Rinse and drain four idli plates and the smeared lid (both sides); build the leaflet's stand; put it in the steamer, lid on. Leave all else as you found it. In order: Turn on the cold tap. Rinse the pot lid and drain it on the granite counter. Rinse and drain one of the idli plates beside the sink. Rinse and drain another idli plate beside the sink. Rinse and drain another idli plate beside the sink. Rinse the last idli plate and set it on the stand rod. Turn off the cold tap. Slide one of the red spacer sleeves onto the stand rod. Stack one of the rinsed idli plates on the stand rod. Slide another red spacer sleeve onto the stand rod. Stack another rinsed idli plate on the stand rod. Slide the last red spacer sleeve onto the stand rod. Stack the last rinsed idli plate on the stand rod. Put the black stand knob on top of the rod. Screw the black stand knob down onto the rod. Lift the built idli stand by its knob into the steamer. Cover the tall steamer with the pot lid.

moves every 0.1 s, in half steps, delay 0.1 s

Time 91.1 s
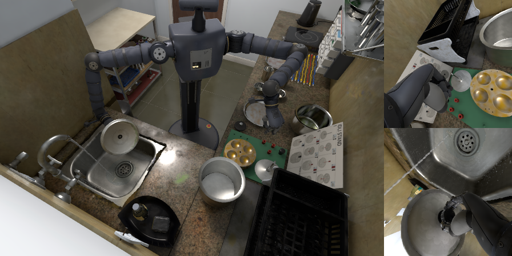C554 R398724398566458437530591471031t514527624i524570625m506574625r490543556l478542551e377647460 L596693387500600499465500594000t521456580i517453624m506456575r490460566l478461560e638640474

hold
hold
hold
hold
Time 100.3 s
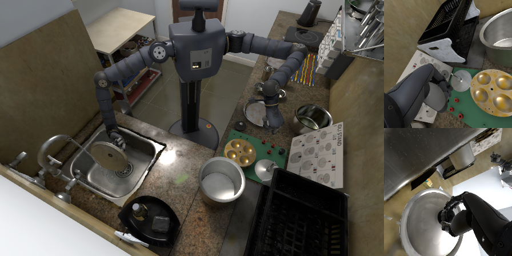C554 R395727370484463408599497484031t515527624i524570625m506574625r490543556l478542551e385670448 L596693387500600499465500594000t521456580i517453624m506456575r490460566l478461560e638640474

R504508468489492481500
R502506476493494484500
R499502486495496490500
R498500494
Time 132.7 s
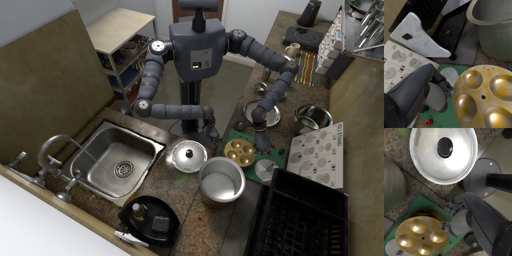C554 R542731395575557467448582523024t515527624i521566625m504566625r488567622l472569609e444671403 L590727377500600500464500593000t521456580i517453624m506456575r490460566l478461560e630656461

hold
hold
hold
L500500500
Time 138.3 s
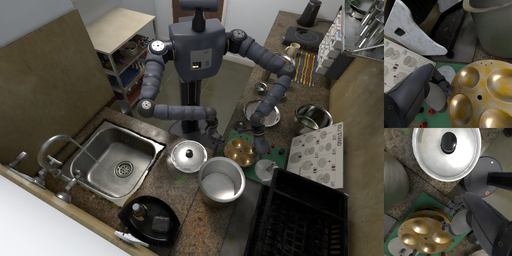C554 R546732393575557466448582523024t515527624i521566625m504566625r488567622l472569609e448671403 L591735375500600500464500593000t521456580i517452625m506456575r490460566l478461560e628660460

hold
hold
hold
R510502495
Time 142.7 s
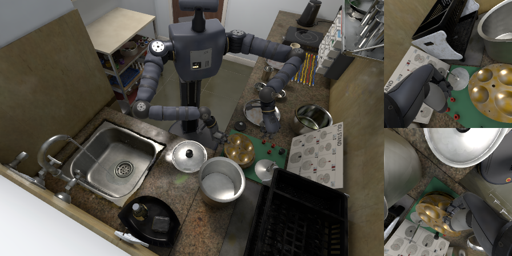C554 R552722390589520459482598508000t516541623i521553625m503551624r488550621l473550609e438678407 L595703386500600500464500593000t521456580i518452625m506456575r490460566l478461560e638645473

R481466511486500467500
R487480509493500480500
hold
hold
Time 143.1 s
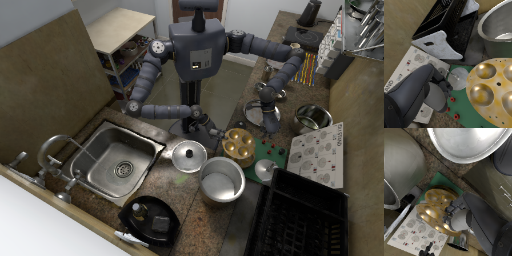C554 R549717391591503458497600502000t516541623i521553625m503551623r488550621l472551609e430681411 L595703387500600500464500593000t521456580i518452625m506456575r490460566l478461560e638645473

hold
hold
hold
Rt503539476i498476487m502491495r500498499 L498498502
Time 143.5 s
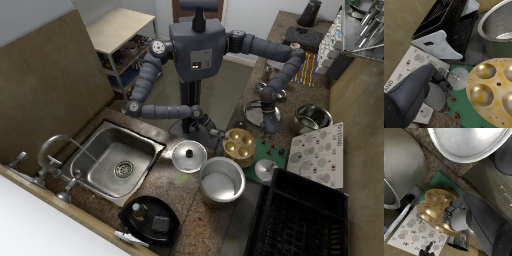C554 R549717391591504458497600502000t516541623i521553625m503551623r488550621l472551609e430681411 L596703387500600500464500593000t521456580i518452625m506456575r490460566l478461560e638645473

L498498502
hold
hold
hold
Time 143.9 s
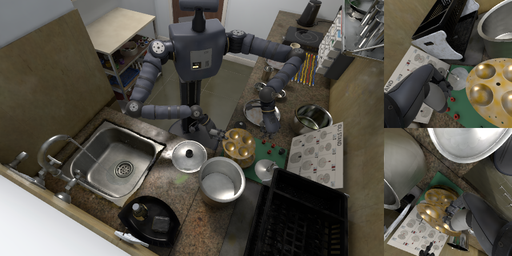C554 R549717391591504458497600502000t516541623i520553625m505551624r487549620l472551609e430681411 L595703387500600500464500593000t521456580i518452625m506456575r490460566l478461560e638645473

Rt502539477m500492496r501499500
hold
hold
hold
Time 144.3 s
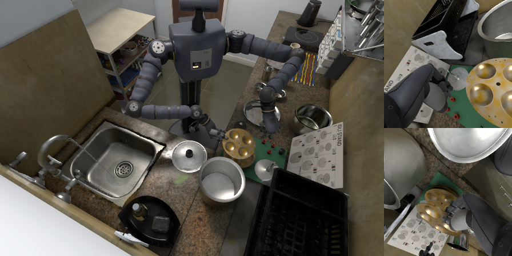C554 R549717391591504458497600502000t516541624i520553625m504551624r488550621l472551609e430681411 L595703387500600500464500593000t521456580i518452625m506456575r490460566l478461560e638645473

hold
hold
hold
hold
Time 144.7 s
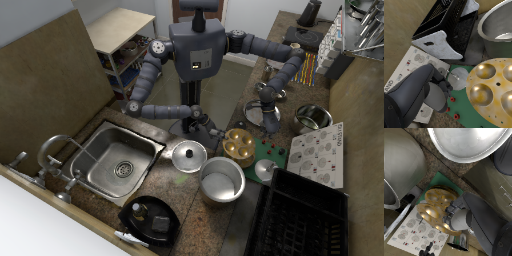C554 R549717391591504458497600502000t516541624i520553625m504551624r488550621l472551609e430681411 L595703387500600500464500593000t521456580i518452625m506456575r490460566l478461560e638645473

hold
hold
hold
hold
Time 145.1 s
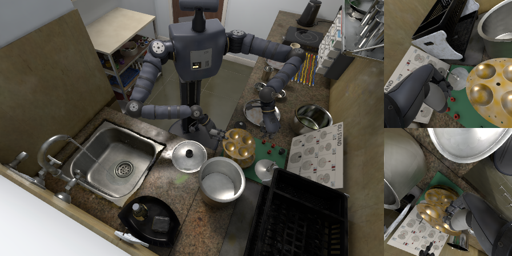C554 R549717391591504458497600502000t516541624i520553625m504551624r488550621l472551609e430681411 L595703387500600500464500593000t521456580i518452625m506456575r490460566l478461560e638645473

hold
Rt501539476i498475486r500498499
hold
hold
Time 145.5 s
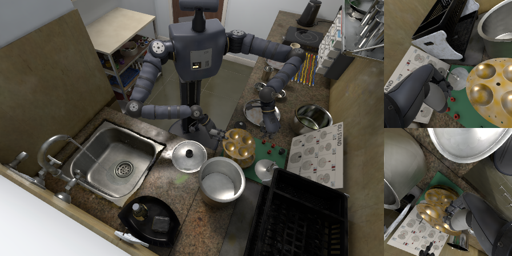C554 R549717391591504458497600502000t516541624i521553625m504551624r488550621l472551609e430681411 L595703387500600500464500593000t521456580i518452625m506456575r490460566l478461560e638645473

hold
hold
hold
hold
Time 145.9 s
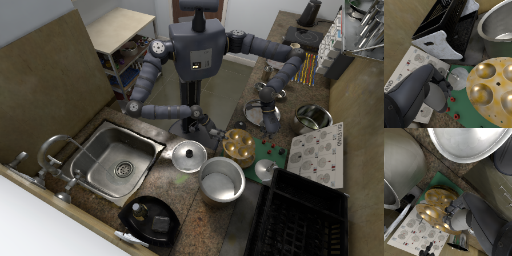C554 R549717391591504458497600502000t516541624i521552625m504551624r488550621l472551609e430681411 L595703387500600500464500593000t521456580i518452625m506456575r490460566l478461560e638645473

hold
R461516519496508494500
R422534538493518490500
R401540545495522488500
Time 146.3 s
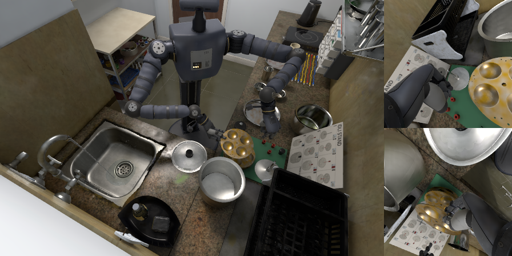C554 R542720395588500453500600500000t515541624i521552625m504551624r488550621l472551609e423686417 L596703387500600500464500593000t521456580i518452625m506456575r490460566l478461560e638645473

R401534541495522486500
R400532531495522484500
R399530523495522484500
R399524511497522484500
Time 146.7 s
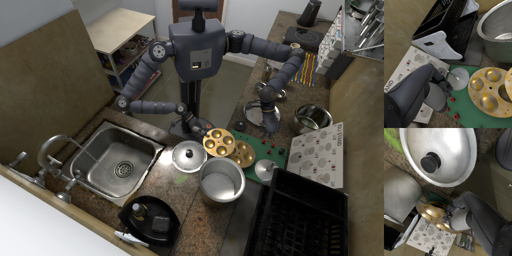C554 R520727401579490439510599496000t515541624i521552625m504551624r488550621l472551609e405692435 L595703387500600500464500593000t521456580i518452625m506456575r490460566l478461560e638645473

R396518503499522484500
R395510493501524484500
R395506485503526484500
R396502479505526486500
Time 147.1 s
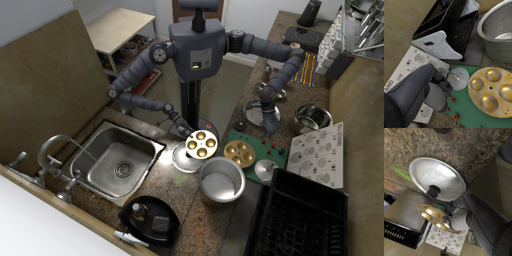C554 R497729400566482427520598495000t515541624i521552625m504551624r488550621l472551609e390685450 L595703387500600500464500593000t521456580i518452625m506456575r490460566l478461560e638645473

R398502477507526485500
R398500475509528487500
R396500475513528487500
R396500477515528487500
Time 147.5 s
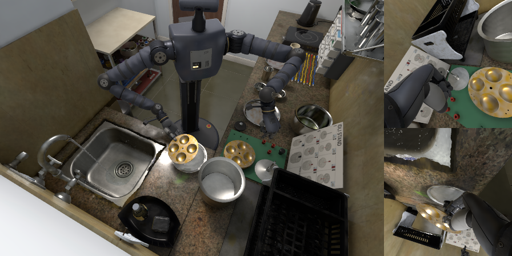C554 R474730394548483414528596497000t515541624i521552625m504551624r488550621l472551609e382671456 L595703387500600500464500593000t521456580i518452625m506456575r490460566l478461560e638645473

R398502479519528489500
R399504483521528490500
R401504485523528490500
R405508491526528492500
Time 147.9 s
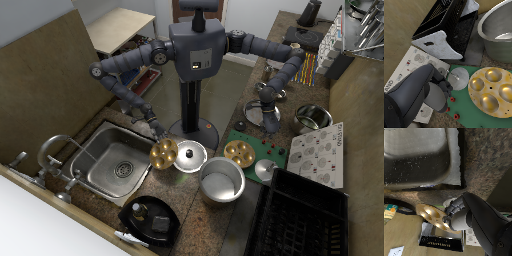C554 R451731390529495405535593506000t515541624i521552625m504551624r488550621l472551609e378655457 L595703387500600500464500593000t521456580i518452625m506456575r490460566l478461560e638645473

R409510494528526492500
R414512498529524492500
R418512500531522492500
R422514500531520492500
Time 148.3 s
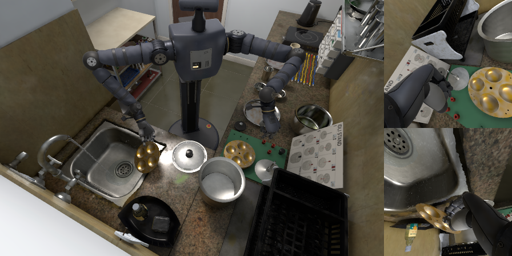C554 R432734389512515402543588519000t515541624i521552625m504551624r488550621l472551609e378640456 L595703387500600500464500593000t521456580i518452625m506456575r490460566l478461560e638645473

R426514501531518492500
R432516503531518490500
R436516505531518490500t500539477
R438516504531516488500
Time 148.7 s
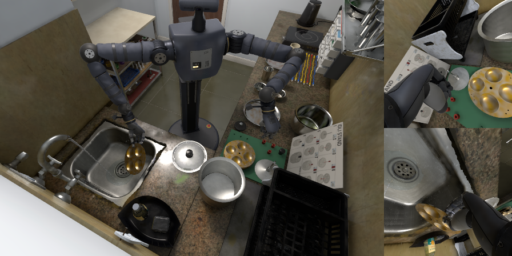C554 R416739390501538407552579533000t515541624i521552625m504551624r488550621l472551609e379632458 L595703387500600500464500593000t521456580i518452625m506456575r490460566l478461560e638645473

R440514504531516488500
R444516504531518486500
R446516504531518486500
R450516502529518484500
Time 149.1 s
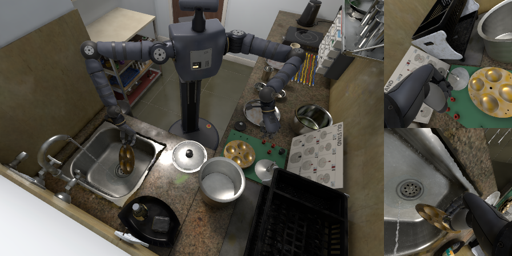C554 R404743391495558419564564542000t515541624i521552625m504551624r488551621l472551609e377635464 L595703387500600500464500593000t521456580i518452625m506456575r490460566l478461560e638645473

R452516503529518484500
R454516499527516484500
R452516495525516486500
R453520485515512491500
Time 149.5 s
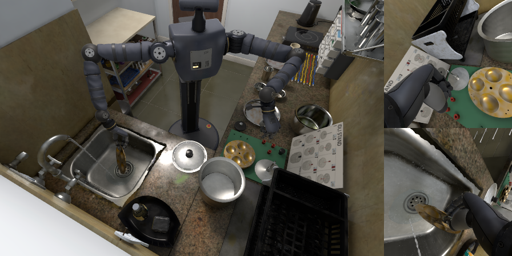C554 R393747392494574433576547545000t515541624i521552625m504551624r488551621l472551609e377639462 L595703387500600500464500593000t521456580i518452625m506456575r490460566l478461560e638645473

R454522473508506497500
R453526463
R453526459500500500500
R455526461
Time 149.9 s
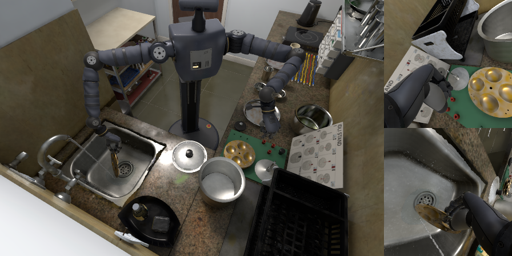C554 R383753385494577436578544545000t515541624i521552625m504551624r488551621l472551609e378648457 L595703387500600500464500593000t521456580i518452625m506456575r490460566l478461560e638645473

R457524465
R472516478
hold
hold
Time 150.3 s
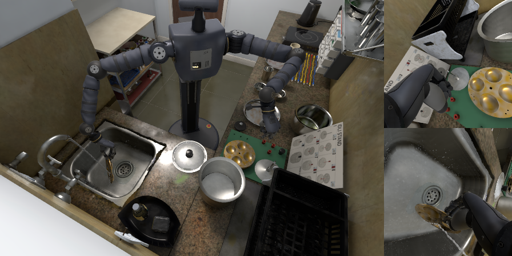C554 R377757380494577436578543545000t515541624i521552625m504551624r488551621l472551609e379655453 L595703387500600500464500593000t521456580i518452625m506456575r490460566l478461560e638645473

hold
R500498500
hold
hold
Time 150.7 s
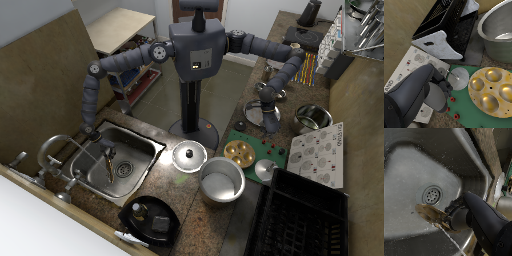C554 R377756380494577436578544545000t515541624i521552625m504551624r488551621l472551609e379655453 L595703387500600500464500593000t521456580i518452625m506456575r490460566l478461560e638645473

R502498498
R504498494
R505498492
R503500492
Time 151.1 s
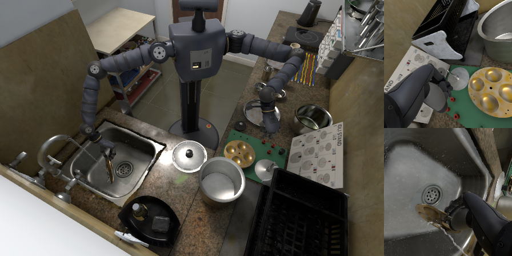C554 R378756379494577436578544545000t515541624i521552625m504551624r488551621l472551609e380655453 L595703387500600500464500593000t521456580i518452625m506456575r490460566l478461560e638645473

R503500492
R503498492
R505498492
R505498492
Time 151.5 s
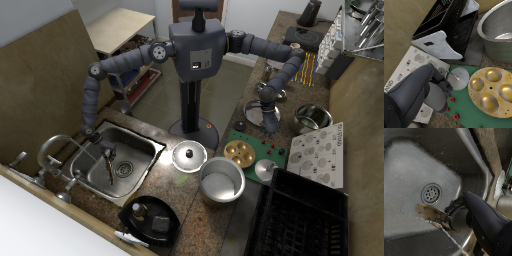C554 R379756377494577436578544545000t515541624i521552625m504551624r488551621l472551609e380656452 L595703387500600500464500593000t521456580i518452625m506456575r490460566l478461560e638645473

R506500494500502498500
R504500494500506496500
R504498496499512490500
R504498498497520484500
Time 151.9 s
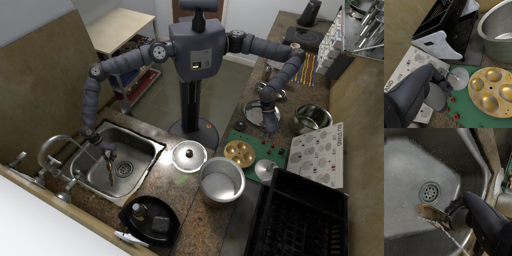C554 R380756375493577436582541541000t515541624i521552625m504551624r488551621l472551609e380657451 L595703387500600500464500593000t521456580i518452625m506456575r490460566l478461560e638645473

R504498500496526478500t501539476m501492496
R504496500496528476500
R506496500496530474500
R506496500498530474500
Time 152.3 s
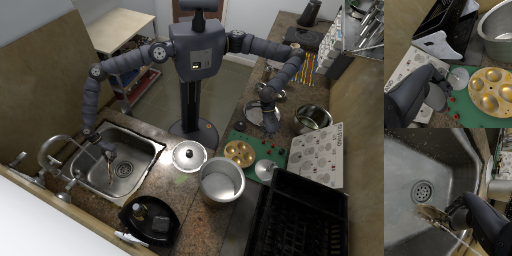C554 R381756375494577436594526522000t515541624i521552625m504552624r488551621l472551609e380658452 L595703387500600500464500593000t521456580i518452625m506456575r490460566l478461560e638645473

R504498500498530476500m500493497
R504498500496530476500
R504498500496530474500
R506498500496530474500m501492496r501496498
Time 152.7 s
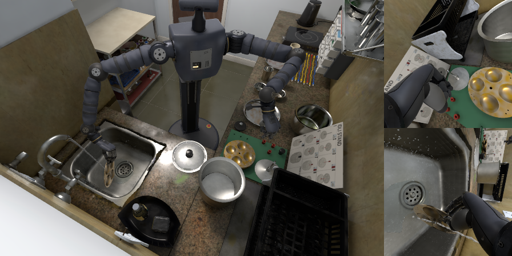C554 R381756375493577436600508500000t515541624i521552625m504552625r487551622l472551609e380658453 L595703387500600500464500593000t521456580i518452625m506456575r490460566l478461560e638645473

R506498500496530474500
R506496500496530474500
R506496498496530474500
R506498498496530476500t507541474i498478488m500490494r501494497
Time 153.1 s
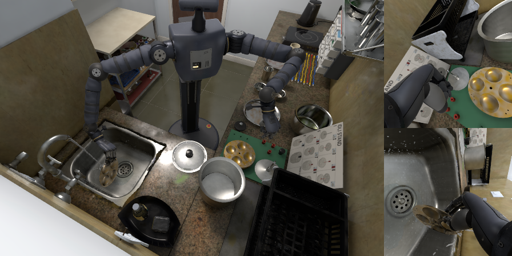C554 R383755375494577436597489478000t515541624i521552625m504552625r488552622l472551609e379658454 L595703387500600500464500593000t521456580i518452625m506456575r490460566l478461560e638645473

R506498500498530476500
R506498500498530476500
R504496500496528478500
R506498502497524480500
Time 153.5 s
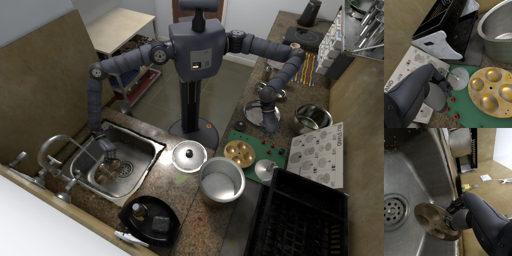C554 R384755374493577436586473458000t516542623i520554625m502551624r488549620l472551609e379659455 L595703387500600500464500593000t521456580i518452625m506456575r490460566l478461560e638645473

R504498504497516486500
R506498506497508492500
R504498506500504496500
R504498506
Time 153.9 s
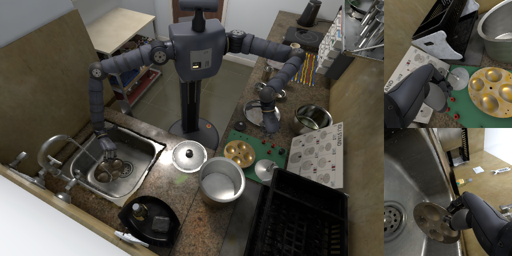C554 R385755375494577436580466451000t517542623i520554625m502551624r488549620l472551609e379658456 L595703387500600500464500593000t521456580i518452625m506456575r490460566l478461560e638645473

R504498506
R505500508t505539475i499474487r500498499
R505500508
R505498508
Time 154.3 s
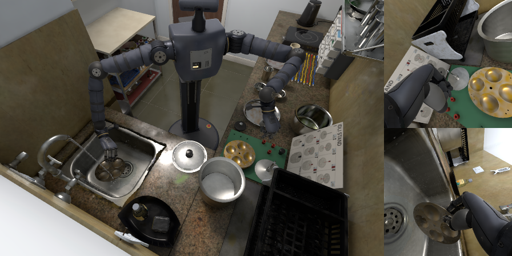C554 R386755377494577436580466451000t517543623i520555626m502551624r488549620l472551609e379658456 L595703387500600500464500593000t521456580i518452625m506456575r490460566l478461560e638645473

R504498506
R504498506
hold
R502500502
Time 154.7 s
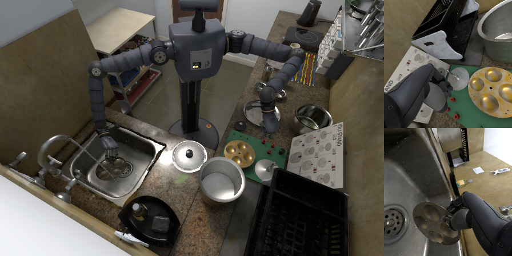C554 R386755378493577436580466451000t517543623i520555626m502551624r488549620l472551609e378657456 L595703387500600500464500593000t521456580i518452625m506456575r490460566l478461560e638645473

R502500502
hold
hold
hold
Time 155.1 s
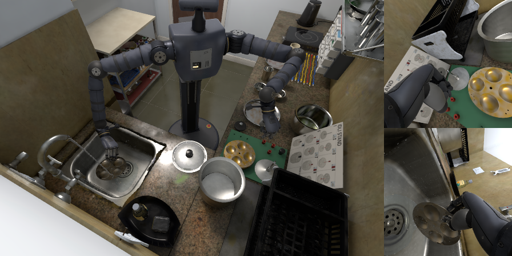C554 R387755378494577436580466451000t517543623i520555626m502551624r488549620l472551609e378657456 L595703387500600500464500593000t521456580i518452625m506456575r490460566l478461560e638645473

hold
hold
Rt504538476i498473486r500497499
hold
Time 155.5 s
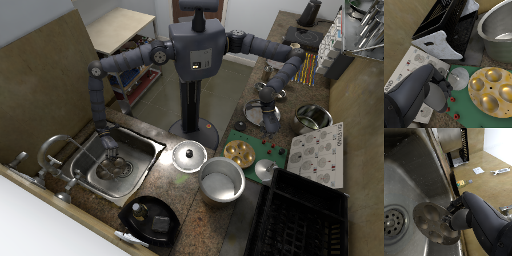C554 R387755378494577436580466451000t517543623i521554626m502551624r488549620l472551609e378657456 L595703387500600500464500593000t521456580i518452625m506456575r490460566l478461560e638645473

hold
hold
hold
hold
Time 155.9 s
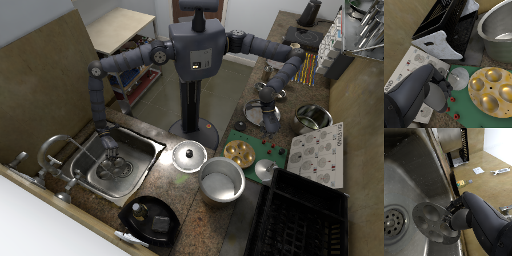C554 R387755378494577436580466451000t517542623i521554626m502551624r487549621l472551609e378657456 L595703387500600500464500593000t521456580i518452625m506456575r490460566l478461560e638645473

hold
Rt503539476r501496498
hold
hold
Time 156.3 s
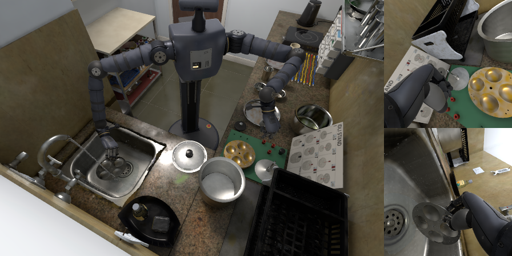C554 R387755378494577436580466451000t517543623i521554626m502551624r488548620l472551609e378657456 L595703387500600500464500593000t521456580i518452625m506456575r490460566l478461560e638645473

hold
hold
hold
hold
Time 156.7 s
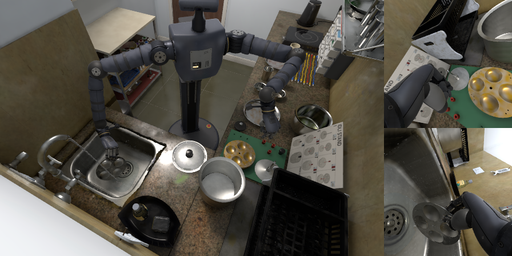C554 R387755378494577436580466451000t517543623i521554626m502551624r488548620l472551609e378657456 L595703387500600500464500593000t521456580i518452625m506456575r490460566l478461560e638645473

hold
hold
hold
hold
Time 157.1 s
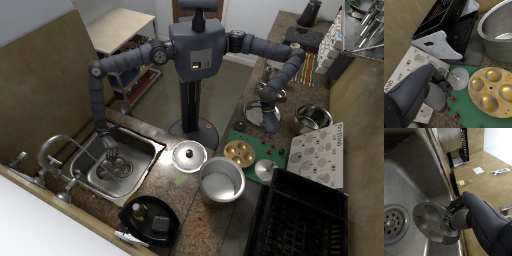C554 R387755378494577436580466451000t517543623i521554626m502551624r488548620l472551609e378657456 L595703387500600500464500593000t521456580i518452625m506456575r490460566l478461560e638645473

hold
Rt502538476i497472485
hold
hold
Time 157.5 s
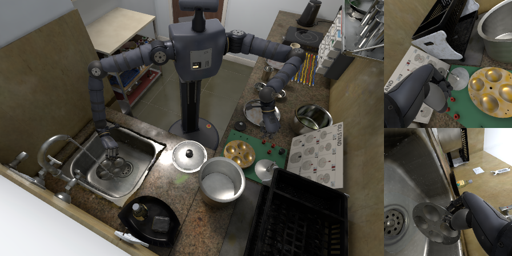C554 R387755378494577436580466451000t517542623i521554626m502551624r488548620l472551609e378657456 L595703387500600500464500593000t521456580i518452625m506456575r490460566l478461560e638645473

hold
hold
hold
hold
